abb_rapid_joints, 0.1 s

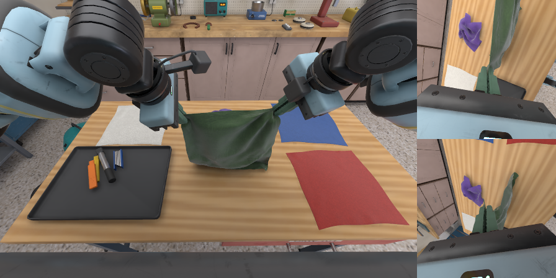R joints 98 44 -52 122 76 -100 138, 481 -175 1113, 42 20 -89, -83 -30 -46, 4. L joints 111 30 -68 122 76 -96 -1, 449 61 1115, 42 -22 -88, -91 -6 -42, 2. Torso joints 449. Base. Head 0 49. Camera 167 0 1360, 66 0 -75, 0 -100 0
T_ROB_R: MoveAbsJ [98.1,44.3,-52.0,121.9,75.6,-100.2,138.2], vmax, fine, tool0;
T_ROB_R: g_MoveTo 3.8;
T_ROB_L: MoveAbsJ [110.8,30.5,-67.5,122.4,75.8,-96.0,-1.1], vmax, fine, tool0;
T_ROB_L: g_MoveTo 1.9;
Set_torso [449.0];
Set_base [0.0,0.0,0.0];
Set_head [-0.1,48.7];

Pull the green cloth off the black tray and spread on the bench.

T_ROB_R: MoveAbsJ [99.5,44.5,-49.5,123.7,74.4,-100.2,144.9], vmax, fine, tool0;
T_ROB_R: g_MoveTo 6.0;
T_ROB_L: MoveAbsJ [112.8,31.9,-65.9,122.9,74.2,-95.8,-3.4], vmax, fine, tool0;
T_ROB_L: g_MoveTo 0.0;
Set_base [0.0,0.1,0.0];
